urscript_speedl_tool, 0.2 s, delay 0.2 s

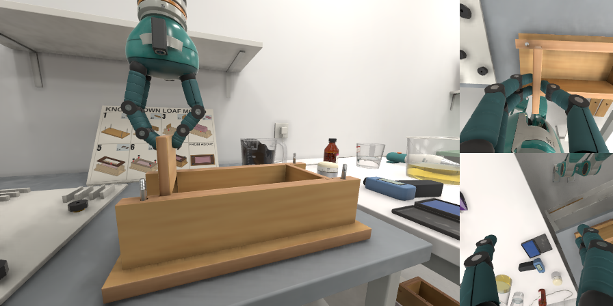R 392 -83 76, 1 100 0, -99 1 13, 126, tips 0 -75 146, 12 74 147, -12 74 147. L -91 13 224, -2 100 -2, 97 3 24, 6, tips 0 12 145, 12 -11 146, -12 -11 146. Base. Head 7 9. Camera 174, 0 15 99, 100 0 0

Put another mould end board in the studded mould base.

speedl(in_tool([0.000, 0.000, 0.000, 0.00, 0.00, 0.00]), a=5) # right
rq_move(0) # right
set_thumb([0.000, 0.000, 0.000]) # right
set_index([0.000, 0.000, 0.000]) # right
set_middle([0.000, 0.000, 0.000]) # right
speedl(in_tool([0.005, 0.001, 0.104, 0.00, 0.00, 0.00]), a=5) # left
rq_move(255) # left
set_thumb([0.000, 0.000, 0.000]) # left
set_index([0.000, 0.000, 0.000]) # left
set_middle([0.000, 0.000, 0.000]) # left
set_base([0.000, 0.000, 0.00])
set_head([0.00, 0.00])
